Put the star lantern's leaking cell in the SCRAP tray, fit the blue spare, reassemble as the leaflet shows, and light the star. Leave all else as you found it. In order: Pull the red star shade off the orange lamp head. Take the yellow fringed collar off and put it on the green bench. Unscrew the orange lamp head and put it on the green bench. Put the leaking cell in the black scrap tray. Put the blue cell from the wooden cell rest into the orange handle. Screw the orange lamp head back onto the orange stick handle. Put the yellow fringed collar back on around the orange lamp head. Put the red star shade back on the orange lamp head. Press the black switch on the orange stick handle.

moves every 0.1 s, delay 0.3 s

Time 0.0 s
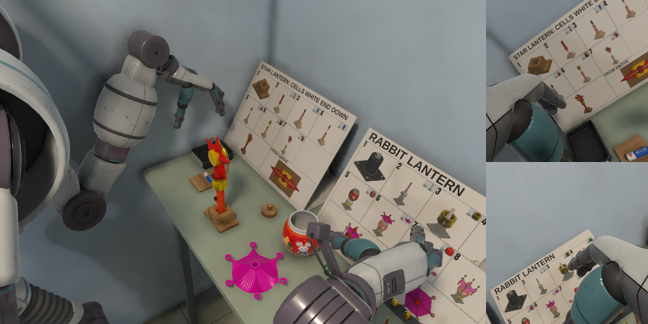C537 R557623359507548588600494495119t521486652i530630654m506630655e441654256 L471648496501600500416500446119t521514652i530370654m506370654e393679437

hold
B499499501
B498497502
B496494504
B495490506
B493487509
B490483511
B488480513
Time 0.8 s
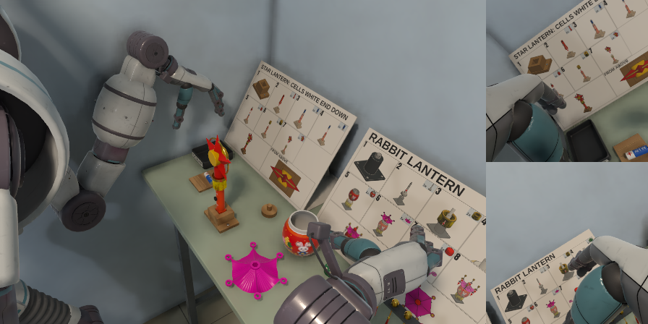C537 R557623359507548588600494496119t521486652i530630654m506630655e442654254 L470648495501600499416500445119t521514652i530370654m506370654e392679434

B487477514
B486475516
B484473518
B483470520
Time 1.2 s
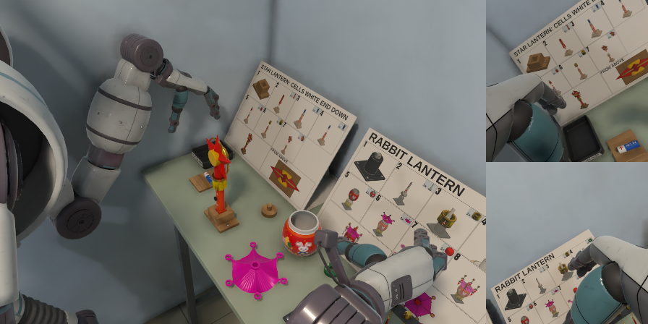C537 R557623357504548588600494499119t521486652i530630654m506630655e445654249 L467648490501600499418500443119t521514652i530370654m506370654e391679428

B481467521
B480465522
B479464523
B479462525
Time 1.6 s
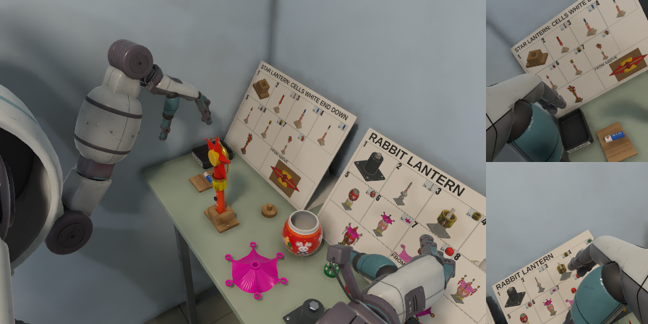C537 R559623352500548588600494504119t521486652i530630654m506630655e452654240 L462648481501600499421500439119t521514652i530370654m506370654e389679416

B478460526
B477459526
B476459526
B476458527
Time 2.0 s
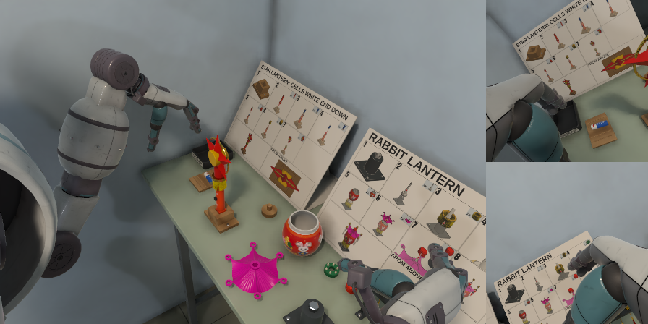C537 R561623346494548588599494510119t521486652i530630654m506630655e462654227 L455648469501600500425500434119t521514652i530370654m506370654e387679398

B476458528
B477458528
B477458527
B477459526
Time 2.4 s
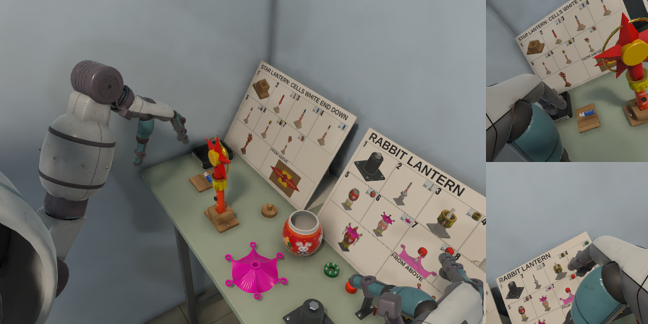C537 R563623340487548587598494518119t521486652i530630654m506630655e474654214 L449648454501600500430500428119t521514652i530370654m506370654e387679379

B477460526
B478461526
B478462525
B479463523
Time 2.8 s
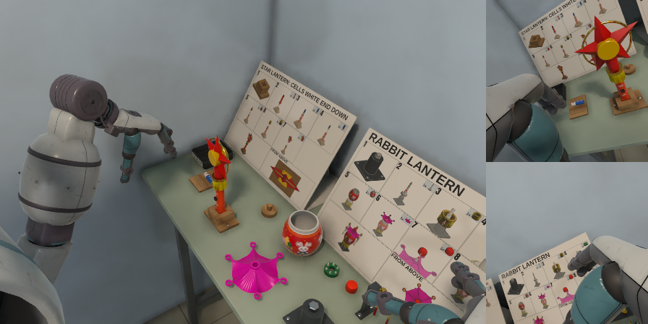C537 R567623335481548586597494525119t521486652i530630654m506630655e487654201 L444648439501600500436500423119t521514652i530370654m506370654e387679359

B480465522
B482467521
B483470520
B484473518
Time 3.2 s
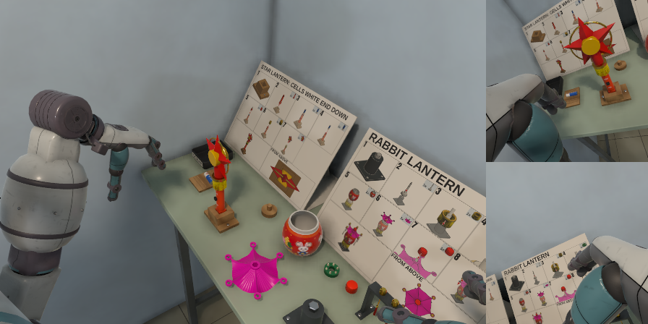C537 R570623329474548584594494532119t521486652i530630654m506630655e500654191 L440648425501600500442500419119t521514652i530370654m506370654e389679341

B485475516
B487478514
B489481512
B491484511
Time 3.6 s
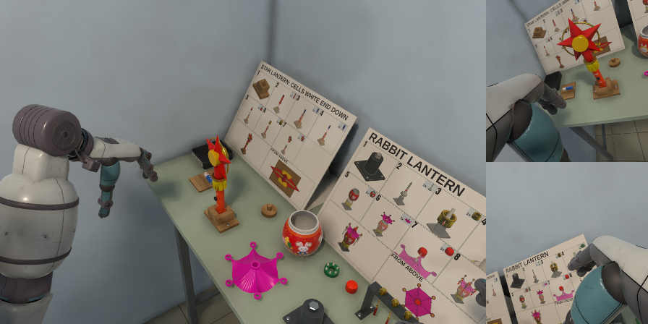C537 R574623325469548582592494538119t521486652i530630654m506630655e514654182 L438648412501600500447500415119t521514652i530370654m506370654e393679324

B493487509
B494490506
B496494504
hold
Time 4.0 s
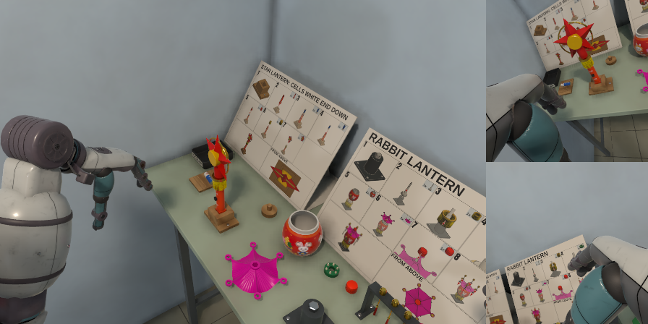C537 R575623323467547581591494541119t521486652i530630654m506630655e519654178 L437648405501600500450500414119t521514652i530370654m506370654e394679317

hold
hold
hold
hold
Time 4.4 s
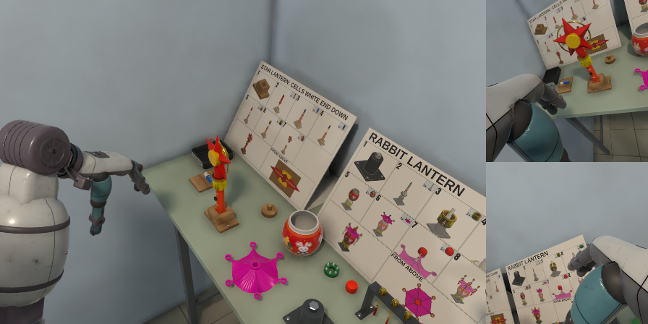C537 R576623322465547581590494542119t521486652i530630654m506630655e522654177 L436648403501600500451500413119t521514652i530370654m506370654e395679314

hold
R500497500e504493496 L500497500e496498502
R500488501501500499500e512476486 L500488501501500499500e485491507
R500478501e517461480 L500478502e476481510
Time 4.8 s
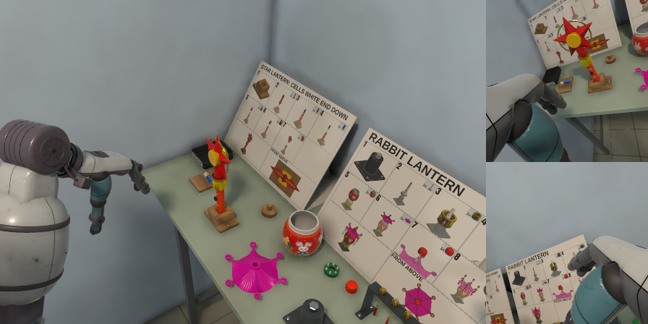C537 R576623322465548581590494542119t521486652i530630654m506630655e521654177 L436648403501600500451500413119t521514652i530370654m506370654e395679314

R500475500e517456481 L500475501e472474509
R500483499e513461483 L500483499e471476504
R500497499499500501500e510470485 L499497498499500501500e471486501
R500506499e507482489 L499506498e478496501
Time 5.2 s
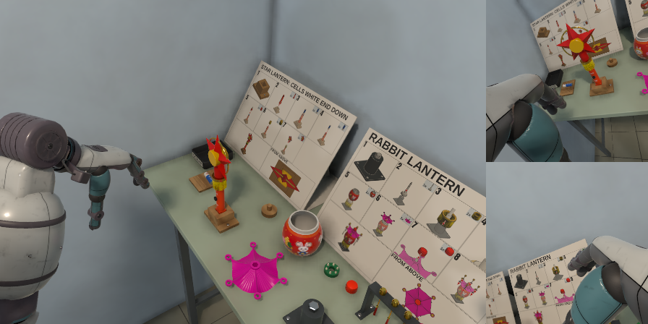C537 R576618323466547581590492542119t521486652i530630654m506630655e526645172 L436643404501600501451502413119t521514652i530370654m506370654e390675317

R500505500499500501500 L499505499499500500500e490501501
hold
L501497501
hold
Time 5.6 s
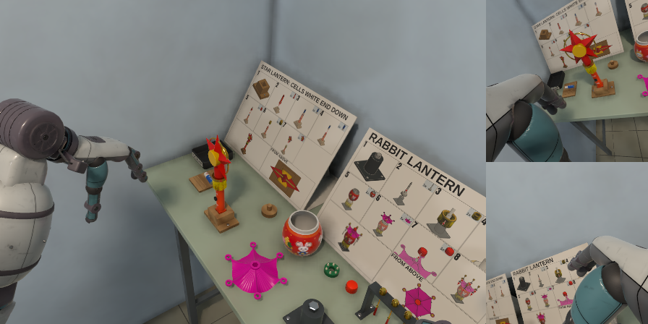C537 R576615322465547581590493542119t521486652i530630654m506630655e530633166 L436639403500600500451500413119t521514652i530370654m506370654e379668319

Lm500501500
Li497500500m500518500
Li494500500m500549485
Li493500499m502565457
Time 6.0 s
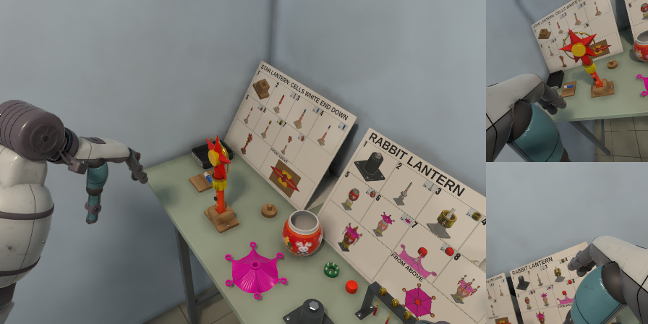C537 R576615322465547581590494542119t521486652i530630654m506630655e531632166 L436640403501600500451500413119t521514652i530370654m506370654e379669319

Lm503550444
Lm503523458
Li499500500
hold
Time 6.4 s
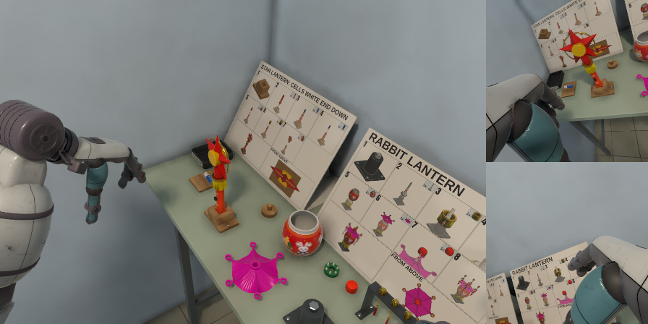C537 R576615322465547581590494542119t521486652i530630654m506630655e531632166 L436640403501600500451500413091t521514652i523371653m507433623e379669319

hold
R490491505508503504500t500502501i500498501m500498500 L506503504503496503500t500498501i500509502e489498506
R480483511516507509500t500505501i500494501m500494500 L511506507506492507500t500495501i500513502e479496513
R472479516522508513500t500508501i500492501m500491500 L514509509508490508500t500491501i500513501e476494517
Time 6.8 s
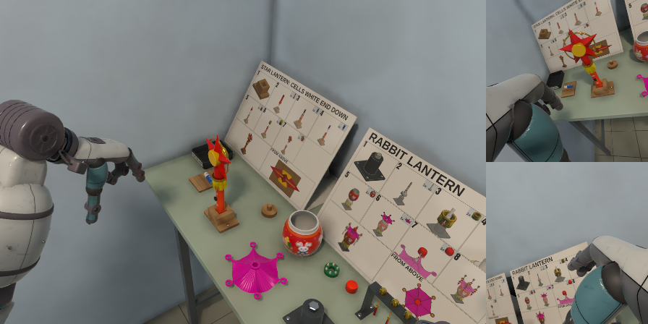C537 R576615322465547581590494542119t521486652i530630654m506630655e531632166 L436640403501600500451500413085t521514652i522370653m509446594e379669319

R469478519524507515500t500510501i500491500m500490500 L514509511510489508500t500489501i500511500e481493517
R468478521527505517500t500510500i500491500m500490500 L516510511511489508500t500489501i500510500e491496511
R468478522529503519500t500510500i500490500m500489500e436545549 L518511510512488507500i500510500e502499504
R468481523531500521500t500510500i500490500m500489500e442534544 L518512509512488506500t500496499i500510500
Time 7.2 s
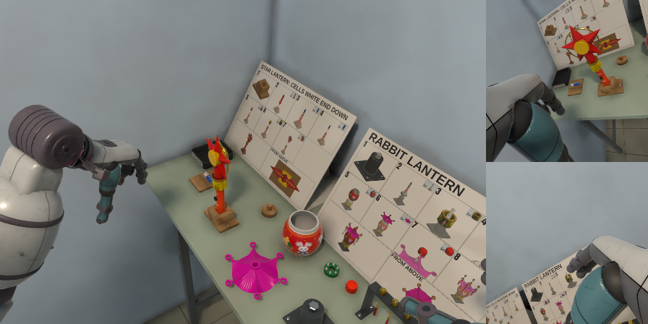C537 R569609326467528590594497535111t522492653i530623655m506624654e518646174 L440642406493600507459503409074t522509653i522384655m509446594e372667323

R468482523532497522500t500511500i500490500m500489500e449525540 L517512509513489505500t500494499i500510500
R469485524531493523500t500511500i500490500m500490500e465515531 L515511509513491504500t500491499i500511500
R471486524530490523500t500504500i500498500m500499500e487507519 L513511508513492502500t500490500i500505500
R474489523528488523500t500498500i500501500m500499500e518497502 L512510506513493501500t500490500i500504500
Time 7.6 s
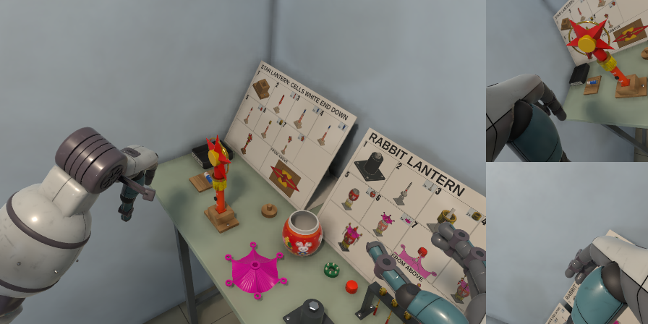C537 R556598335470482594595509531084t522505653i530610655m506610654e493665193 L446646411480596520475514404056t522498654i522397655m509446594e372666327

R477493521526487523500t499500500i500498500m500497500e551488489 L511511505512494500500t500489500
R480495518524485522500t500501500i500499500m500499500e573480487 L510508504511495499500t500501500i500501500
R483499517521484521500t500512499i500493499m500497499e573478497 L508508504510496498500t500496499i501507499m500500498
R481498517520482521500t500501500i500499500m500499500e562480510 L507507504510497497500t499500500i500501500m500500499
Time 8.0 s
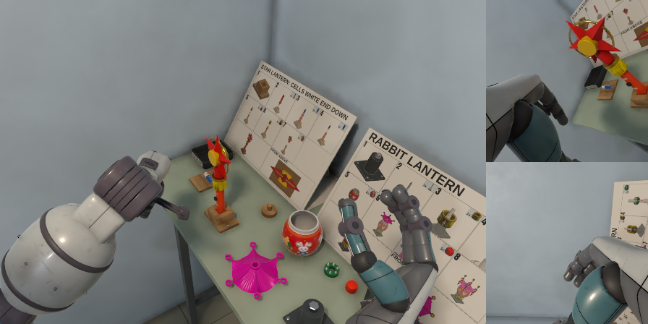C537 R543589345474432569582522552071t522512653i530604655m506603654e492667201 L452651415472590535487533406038t522484653i522407655m509446593e374667324

R480498518520480523500t500499500i500499500 L505508504510498496500t500495500
R479499518519478524500t500497500 L504509503509498495500t500498500i499499500
R480500517519477524500 L504507503509499494500t501492499i501507499m500500498
R482501516518477524500 L504506502508500493500t500498500i500499500m500500501
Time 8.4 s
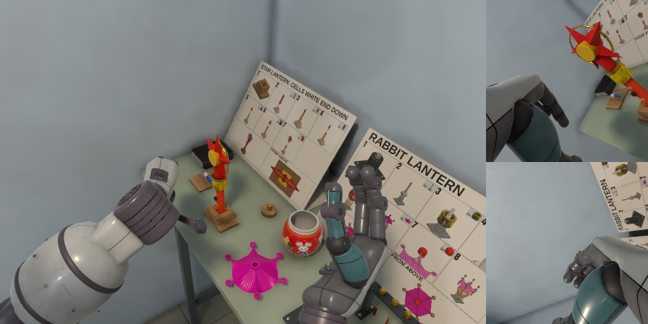C537 R537587350485411543563525574060t521519653i530599654m506600654e513661202 L455653417472585545493544411032t521481653i522411654m509446592e374668321

R483502515517477525500 L503507502508500493500t500499500
R483502514515476525500 L503506502508500493500
R484503513514475525500 L503506501507501492500
R485504513514475526500 L502506501507502492500
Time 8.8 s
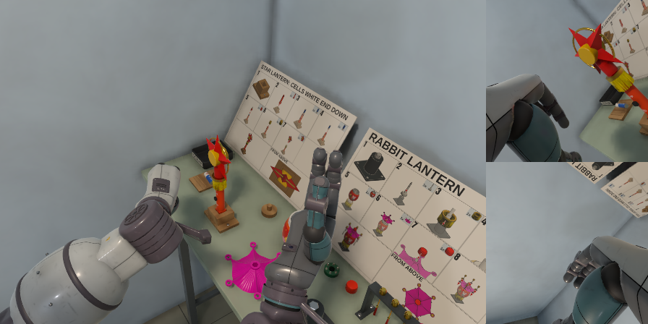C537 R530586356510402515528517594064t521516653i530600655m506600654e523659214 L457656418478581554499555417026t522476653i523412654m509446592e371669318

R486504512513475526500 L501506501506502491500
R486504511512475526500 L501505501506502491500e491503487
R487505510511475527500 L501505501505503490500e491503486
R488506509510476528500 L501505500505503490500
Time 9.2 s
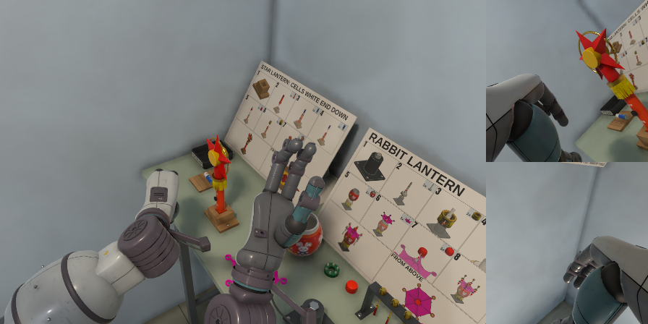C537 R525588361543410503490499600064t521516653i530600655m506600654e523660224 L459658419487577563505563423029t522476653i522408655m509446593e367670314

R489506508509476528500 L500503500504503490500
R490506508509476528500 L500504501504504490500
R492508508508476529500 L500504501503504490500
R493508508507477530500 L499505501502504490500
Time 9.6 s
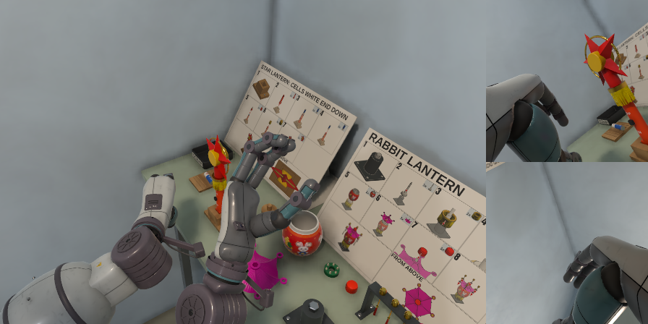C537 R520592366575435512459469586064t521516653i530600655m506600654e519663230 L460660420501573569512568428029t522476653i522408655m509446593e362671308

R493508508506477530500 L500503501502504489500
R494508509505478530500 L500503501502504489500
R495509509504478531500 L500504501501505489500
R496509510503479532500 L500503501500505489500
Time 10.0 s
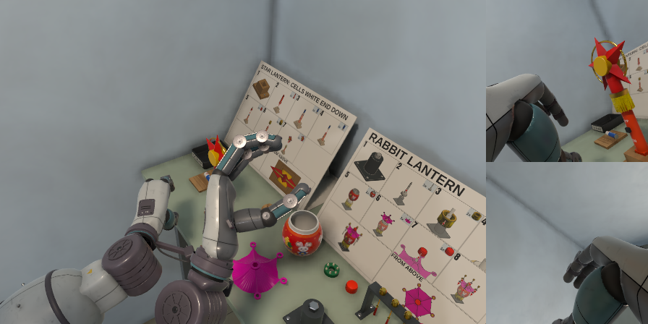C537 R518596371588468535453441566064t521516653i530600655m506600654e516664230 L460662421515569571518569429029t522476653i522408655m509446593e357670306

R496510510502480532500e500500497 L500503501500505488500e486497499
R498510511501481533500e505498500 L501503502499505488500
R499510512500481534500e510496501 L501504503498505489500
R499511514499483535500e513494505 L501503503498505489500
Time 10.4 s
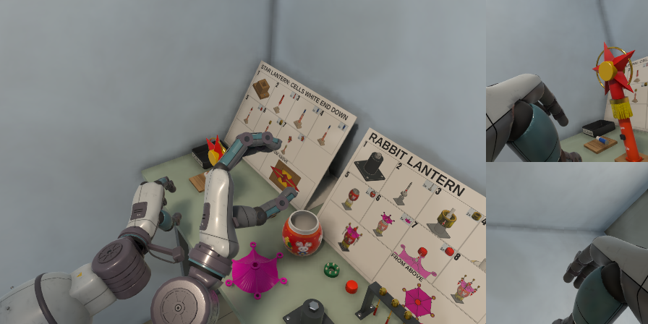C537 R515601375582499557464421550064t521516653i530600655m506600654e514665228 L461663421529565570523566429029t522476653i522408655m509446593e353670305

R498511516498484535500 L502502503497505488500
R498511518496485535500 L503502504495506488500
R498513520494486535500 L503503505494506489500
R498513523493489536500e521489522 L503502506493505489500
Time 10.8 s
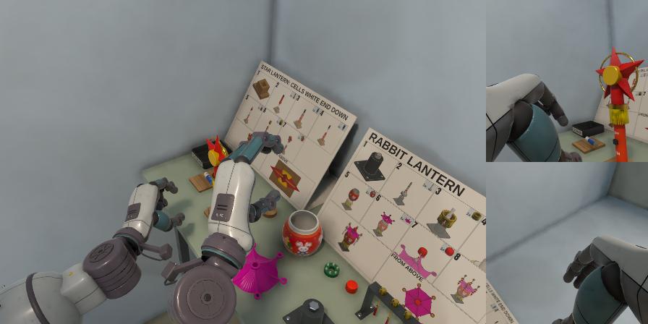C537 R513607381556533576493410544064t521516653i530600655m506600654e517664229 L462664422544561566529561426029t522476653i522408655m509446593e349669305

R496513525491491537500e517490527 L505502506492505489500
R495512528489493537500 L506502508490505490500
R494511532488496536500 L507501509488505491500
R491510536486501535500 L510501511486504492500e495492530
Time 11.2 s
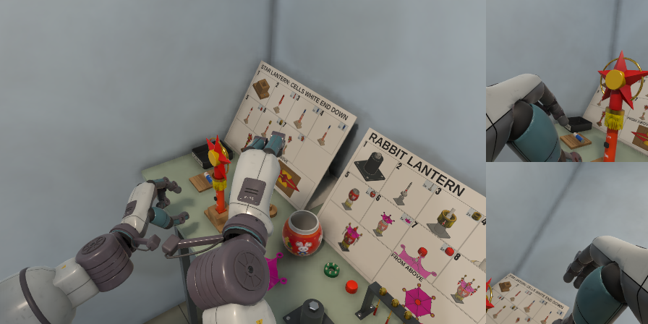C537 R511613390517557580529419551064t521516653i530600655m506600654e524660236 L464665423558557558532549419029t522476653i522408655m509446593e346668306

R489509537485504533500 L511501512484504493500e497490534
R491505526489504521500 L508500510488503496500e499492525
R496501511 L503499504e499496511
R500500499 Le498499503
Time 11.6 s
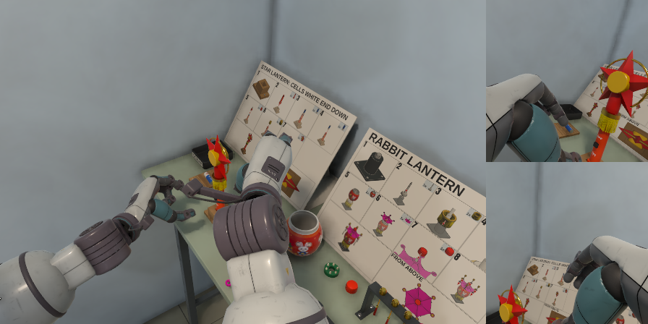C537 R507619402479568570560453564064t521516653i530600655m506600654e524658253 L468665426570557544532531410029t522476653i522408655m509446593e344666314

hold
R500499499501500500500
hold
L499502502
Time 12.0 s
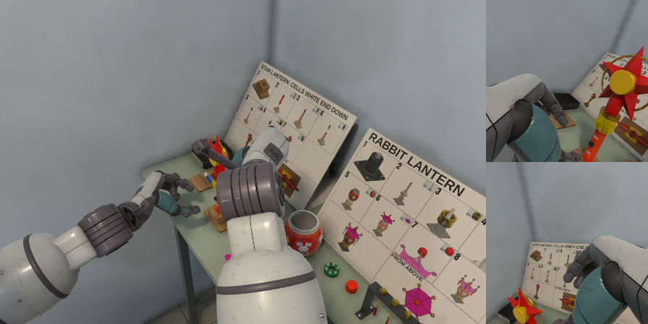C537 R504620409468570564569471566064t521516653i530600655m506600654e519658263 L470666428573558536531520407029t522476653i522408655m509446593e344664320

hold
R501499499 L500500501
hold
hold
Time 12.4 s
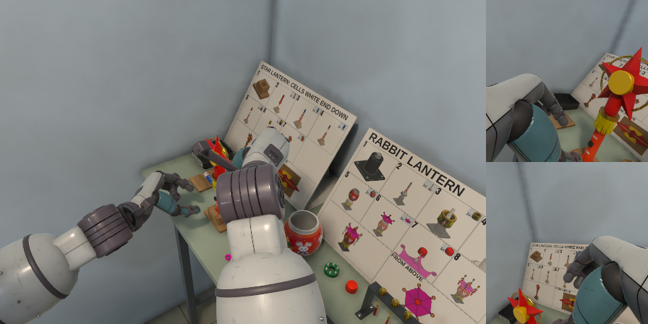C537 R504620409468570564569471566064t521516653i530600655m506600654e519658263 L470666428573558536531520407029t522476653i522408655m509446593e344664320

hold
R494501515494505508500e493495524 L505500505494500499500
R488502529489510517500e493487545 L511500511487501499500
R485499535488513518500e500479551 L513499515485501500500
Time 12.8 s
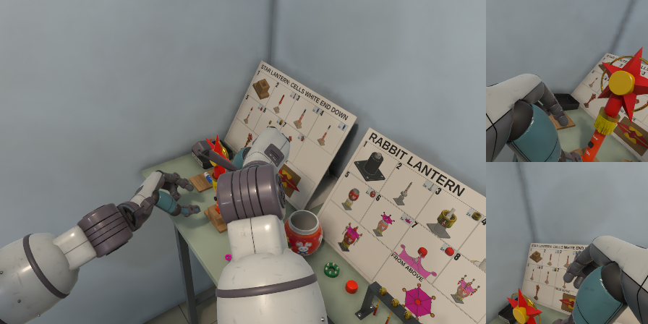C537 R504620408468569564569471566064t521516653i530600655m506600654e519658263 L470666428573558536530520407029t522476653i522408655m509446593e344664320

R488502530490513513500e508478542 L510503513486501501500
R493499517494509507500e507485526 L507500506491500501500
hold
hold
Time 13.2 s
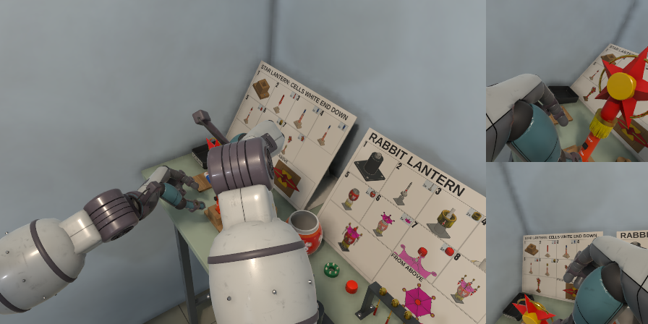C537 R500620417462570560580492560064t521516653i530600655m506600654e517654276 L473666432574562528530507405029t522476653i522408655m509446593e347661328

hold
hold
hold
R500500502
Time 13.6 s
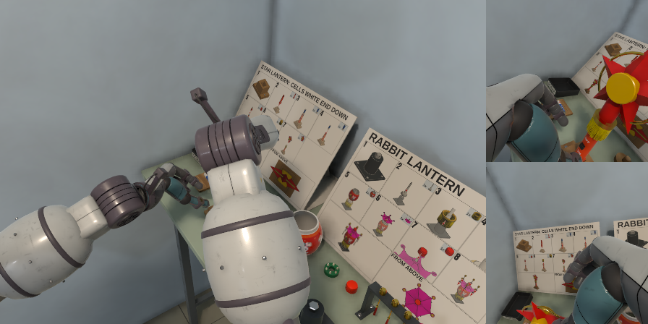C537 R498620421463571560585500553064t521516653i530600655m506600654e519650283 L475666433573564523530500405029t522476653i522408655m509446593e349660333

R500500502
hold
hold
hold
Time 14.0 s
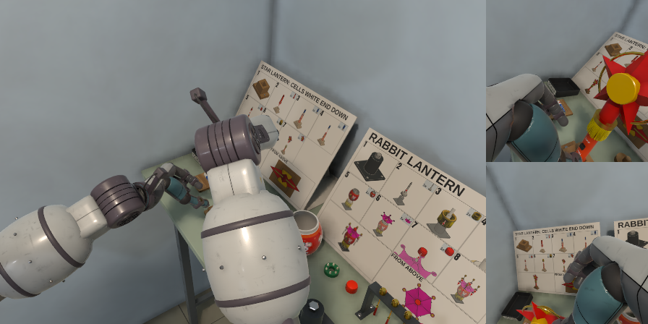C537 R498620422463571560585500553064t521516653i530600655m506600654e519650283 L475666433573564523530500405029t522476653i522408655m509446593e349660333

R496508505t500503500i500497500m500497500e507497499 L507508501t500498500i500503500
R491516510t500505500i500495500m500495500e511494500 L514516502t499496500i500504500
R487523515500500501500t500505500i500495500m500495500e504497502 L520522504i500504500
R485525518t500504500i500495500m500495500e502497504 L521522506t500497500i501504500
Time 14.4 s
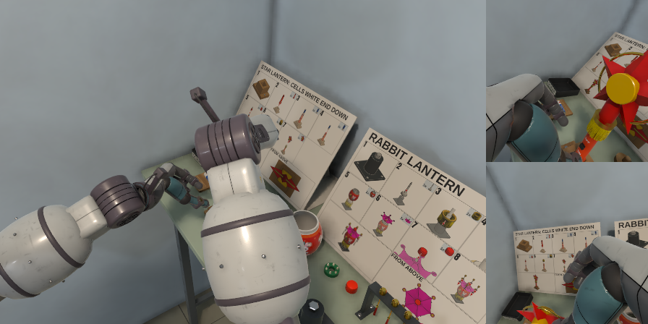C537 R497621423463571560585499553062t521516653i530599655m506600654e520649284 L476667433573564523530500405028t522476653i522409655m509446593e350660333

R484527520t500504500i500495500m500495500e503495507 L519520506t500497500i500504500
R486525520501501500500t500504500i500495500m500495500e499495508 L515515505t500497500i500504500
R488520517t500504500i500495500m500495500e500494508 L509507503t500497500i500504500
R491515513500501500500t500504500i500495500m500495500e506492507 L503502501t500497500i500504500
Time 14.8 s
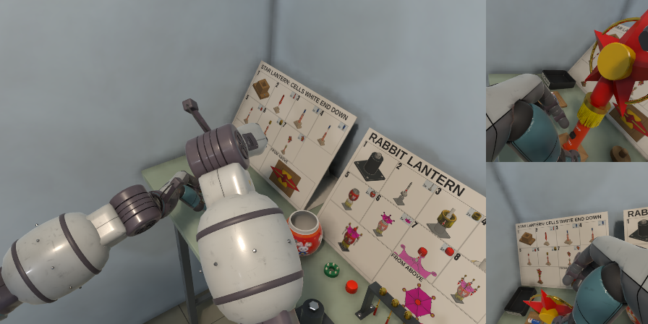C537 R493630429462571559584500553051t522521653i530593655m506593654e521648285 L483675435573565523530500405022t521472653i523414655m509446593e356662332

R496509507t500504500i500495500m500495500e508493505 L500501500500499500500t500497500i500504500
Rt500504500i500495500m500495500 L500501499t500497500i500504500
Rt500504500i500495500m500495500 Lt500497500i501504500
R500499499500499500500t500504500i500495500m500495500 L500500499500499500500t500496500i501504500
